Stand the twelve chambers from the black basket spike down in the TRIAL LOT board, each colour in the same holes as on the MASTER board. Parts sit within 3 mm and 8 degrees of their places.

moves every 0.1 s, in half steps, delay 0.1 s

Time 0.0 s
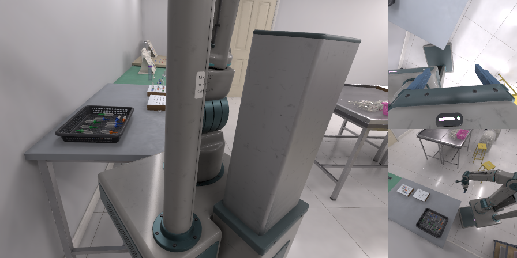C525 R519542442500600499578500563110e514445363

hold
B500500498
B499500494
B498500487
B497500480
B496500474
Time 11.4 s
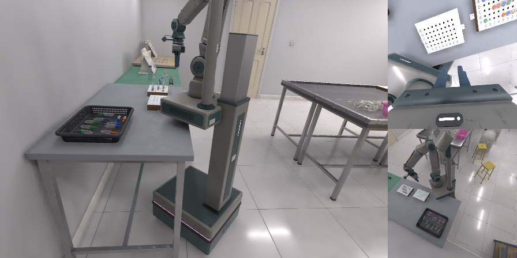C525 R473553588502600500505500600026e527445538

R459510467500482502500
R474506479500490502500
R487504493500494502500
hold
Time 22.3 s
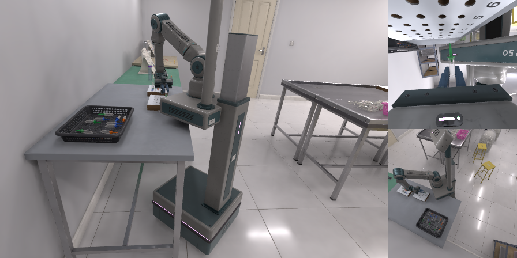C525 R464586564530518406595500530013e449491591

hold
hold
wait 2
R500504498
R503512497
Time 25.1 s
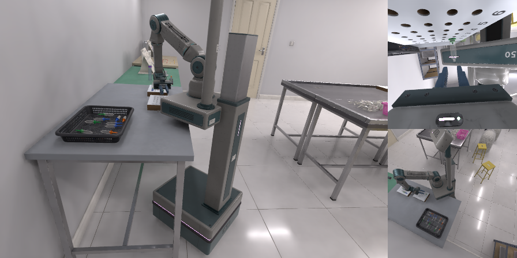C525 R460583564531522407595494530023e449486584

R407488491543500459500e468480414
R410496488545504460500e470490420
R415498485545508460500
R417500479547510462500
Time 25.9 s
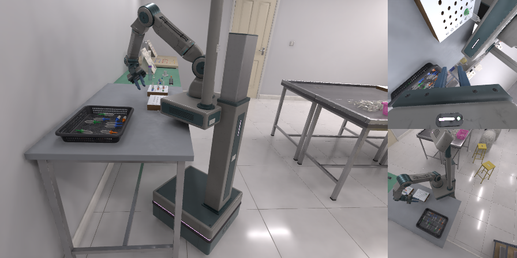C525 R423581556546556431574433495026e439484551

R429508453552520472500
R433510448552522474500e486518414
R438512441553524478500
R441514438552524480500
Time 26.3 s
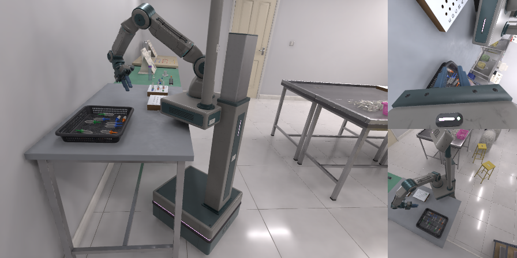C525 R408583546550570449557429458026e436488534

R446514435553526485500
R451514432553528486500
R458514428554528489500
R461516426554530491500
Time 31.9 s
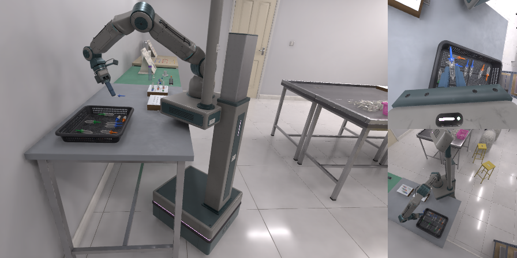C525 R402583523547584473542452423013e443485512

R548474555448466518500e509458570
R550476554450466520500
R550478554449468522500
R550480554450470527500
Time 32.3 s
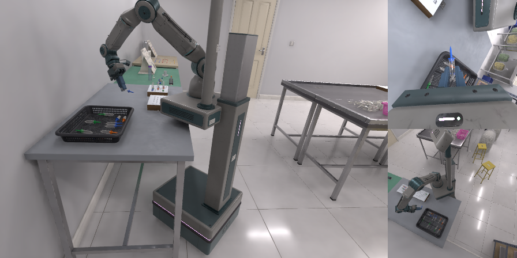C525 R412578535544577453565437458013e445477527

R552480554450470529500
R555482553451472531500
R555486553452474533500
R555488551453476538500
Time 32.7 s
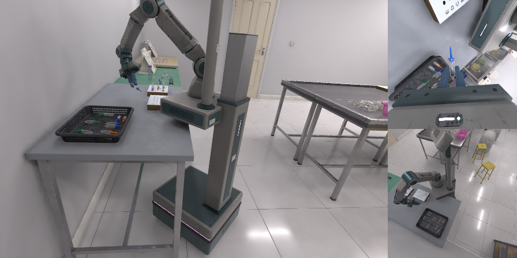C525 R424575546539566435584446495013e448472544

R557488551453476540500
R558490550455478540500
R558498548456480543500e507510570
R559516546459484541500
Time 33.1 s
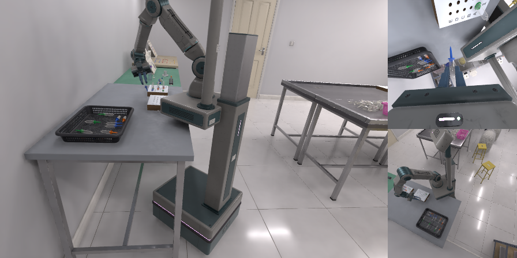C525 R436573556531552421595477522013e451472560

R555536545464488536500
R537556532478492523500
R517566515491496510500
R504554501
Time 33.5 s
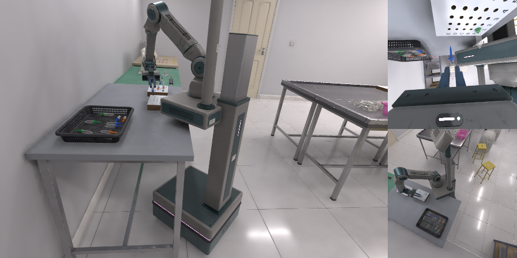C525 R444583563528542414595499530013e447481573

R500532500501500502500
R500514500
hold
R500502500
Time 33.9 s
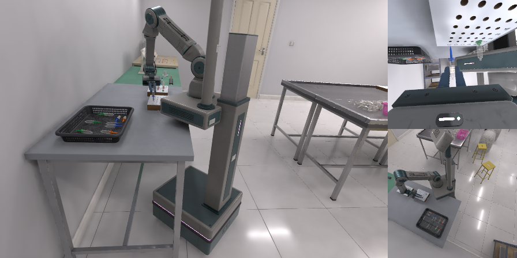C525 R444588562527543414595500530013e445484575

hold
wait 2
R500504500
R502512500
R502522500
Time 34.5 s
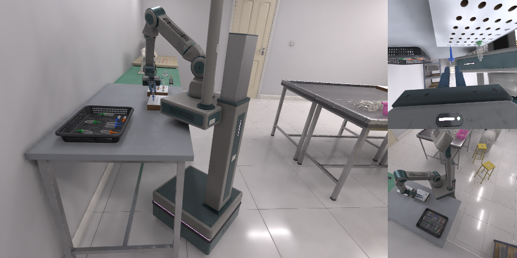C525 R444588563527543414595500530013e445485575

R502532500
R500536500
R500536500
R500526502
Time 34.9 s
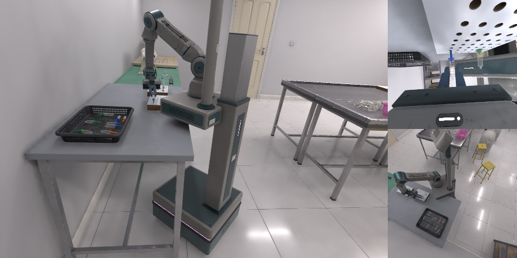C525 R444595563527543414595500530013e442491577

R500516502e490514500
R500506500
hold
hold
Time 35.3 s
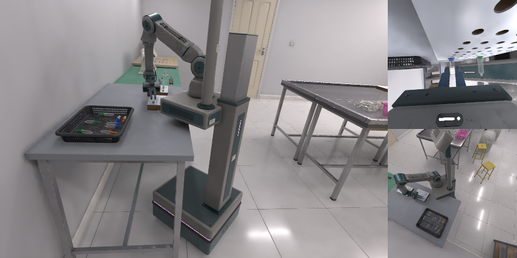C525 R444598563527543414595500530013e441492577

R500500500
R500500500500500500514
R500500500500500500509
hold
hold
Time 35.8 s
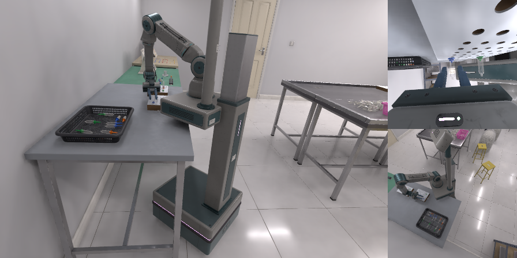C525 R444598563527543414595500530022e441492577

hold
hold
R500484500
R500464500500498502500
R497434495500496510500
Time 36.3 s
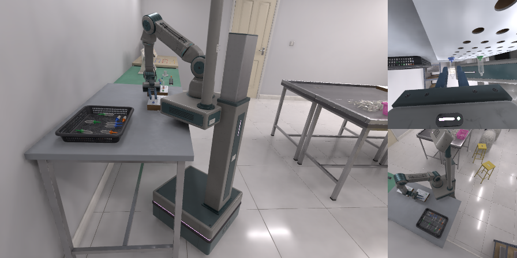C525 R444596563527543414595500530022e442490576

R492416490499492520500
R481432479497482538500
R470464470495474554504
R464488464493470560500
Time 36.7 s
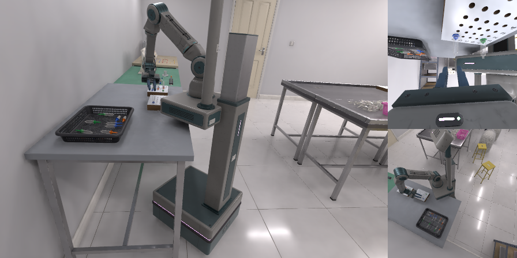C525 R441582560526548416590520539022e451476572

R464496464495468563500
R464500462497466563500e513480481
R464502462497466561500
R467504461498464559500
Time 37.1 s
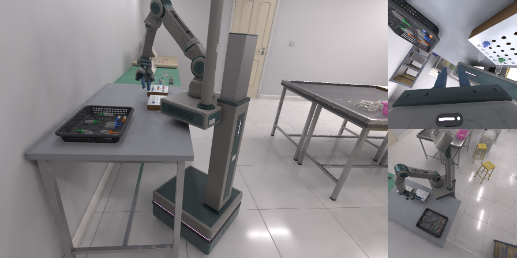C525 R434581552522556420559558556026e454472568

R466504463499462560500
R467506461500462558500
R467506459500460556500
R468508461500460556500
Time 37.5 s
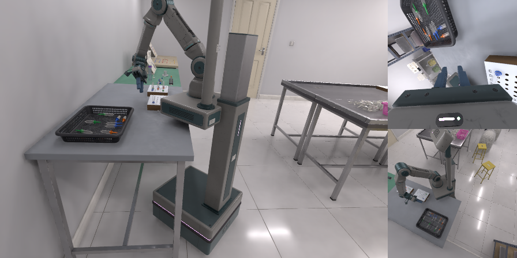C525 R427583543518564425513574566026e456469566

R468508461500458556500
R471510460503456554500
R471510460503456554500
R471510458503454552500
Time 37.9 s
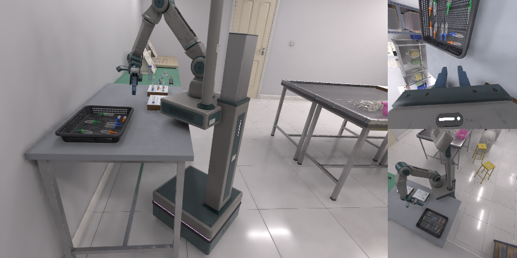C525 R420585535514571431462568562026e457468564

R473512458506454551500
R473514458506452551500
R475514459506450549500
R475514459507450547500e492502484
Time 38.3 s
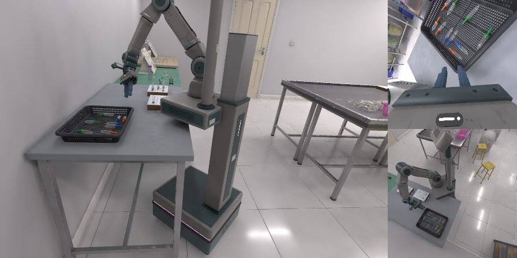C525 R414588526509577437421544543026e457467562

R474516456507450547500
R476518457508450543500
R477520459509454539500
R480532464507464531500
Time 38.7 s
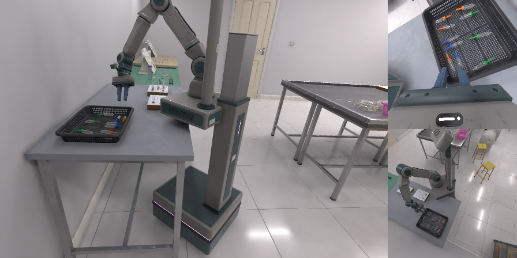C525 R409591517505583444401513510026e454469559

R484544471505476520500
R489540485502490509500
R498528493
R502514500500500502500
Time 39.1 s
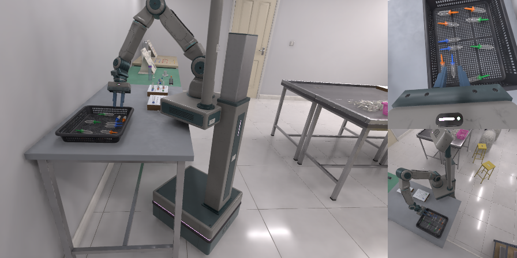C525 R406599511503585447400501495026e448475559

hold
hold
R500500500
hold
hold
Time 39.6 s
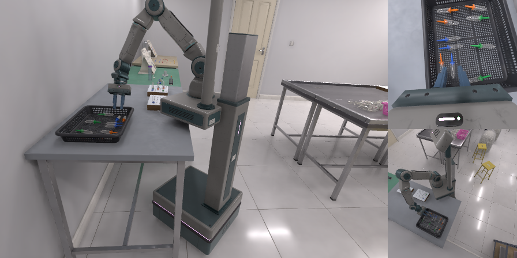C525 R406600512502585447400500495026e448475560

hold
R500516500
R499534498
R496546499500502500500
R498546500e472534503
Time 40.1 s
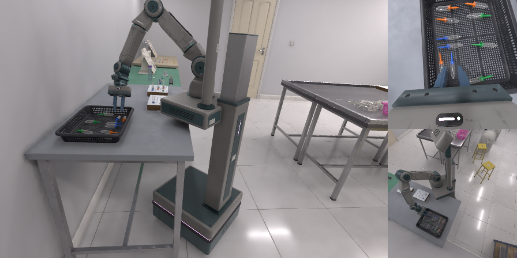C525 R406605511502585447400500495026e444480562

R500538500e479528503
R500528500e484522504
R500516502e491514504
Re498504501
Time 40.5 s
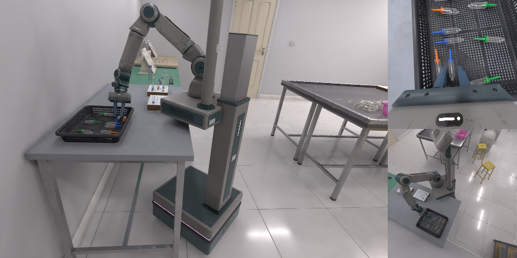C525 R406613511502585447400500496026e441484562

hold
R500500500500500500484
R500500500
hold
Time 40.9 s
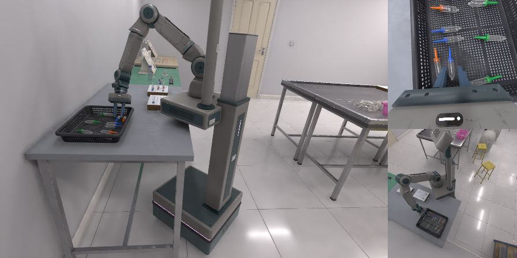C525 R406613511502585447400500496013e441484562

hold
hold
R500498500500500500497
R500498500500500500497
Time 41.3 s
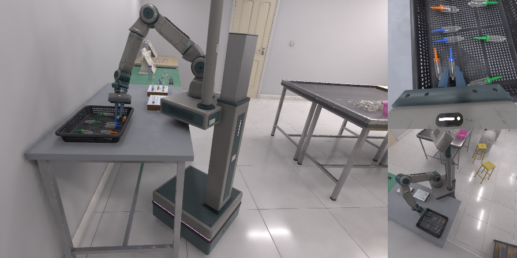C525 R406613511502585447400500496013e441484562

R500500500500500500505
hold
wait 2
R502484500
R502462500
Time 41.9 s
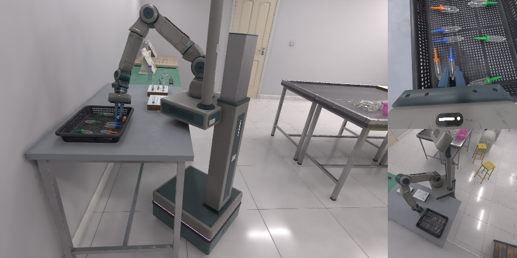C525 R406613511502585447400500496013e441484562

R502434500
R502418500
R500428500
R500452500
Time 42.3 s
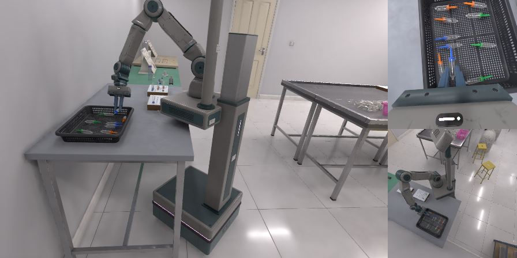C525 R406599511501585447400499496013e450473559

R500478500
hold
hold
hold
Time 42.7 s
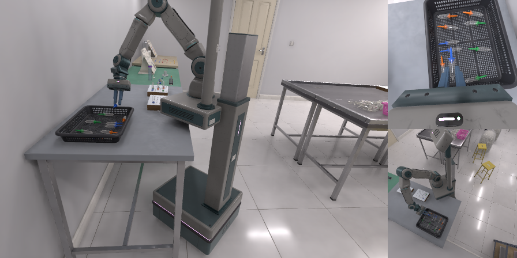C525 R406594511502585447400500496013e452471558

R507490512499504496500
R514480528499512489500
R520474542495528478500
R523474547494542467500
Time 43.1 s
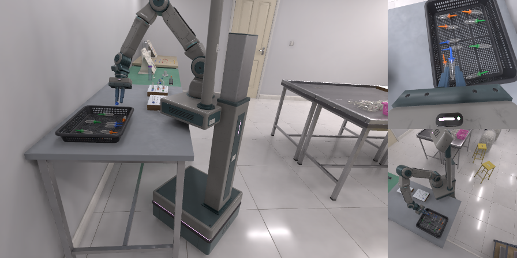C525 R408591516503584445401508506013e455468559

R525474548492550459500
R526474546491552452500e515488500
R526474546492552451500
R524476543494552451500
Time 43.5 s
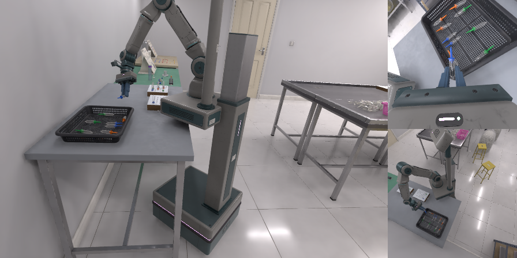C525 R414585526508579439418540541013e459465560

R526478544496552450500
R528478546497550448500
R528478544495548447500
R530480545497548448500
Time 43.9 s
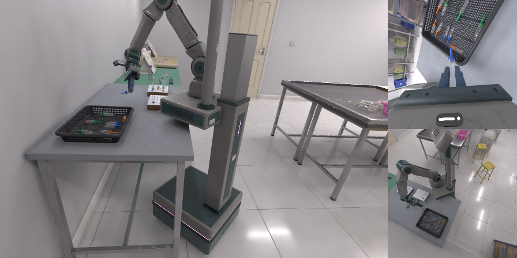C525 R419580536512573433458565563013e461464562

R530482545497548446500
R530482545498546444500
R530484545500544442500
R532484545500542442500
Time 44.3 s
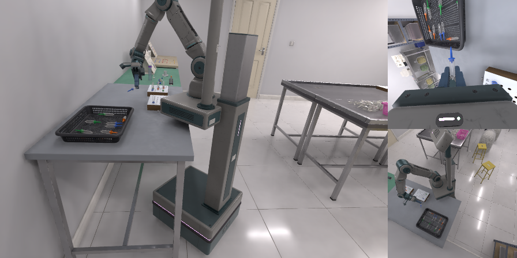C525 R426576546517566427511572568013e461465564

R534486544501542440500
R534488544502542441500
R534490544503540439500e486512507
R537492542503538439500
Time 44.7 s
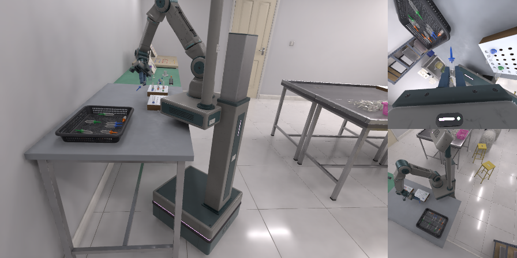C525 R433574555521559422560555558013e460467567

R537494542503536439500
R539498543505536437500
R537514542505534437500
R532534535506528444500
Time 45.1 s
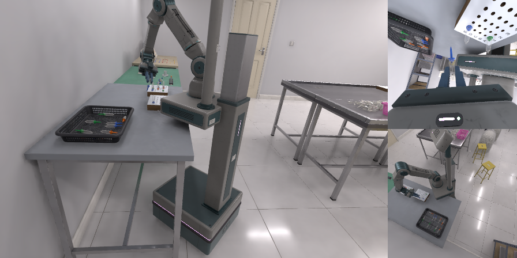C525 R441574564525551418590518539013e456471570

R521556524503518464500
R511566513502508484500
R503554505
R500534500
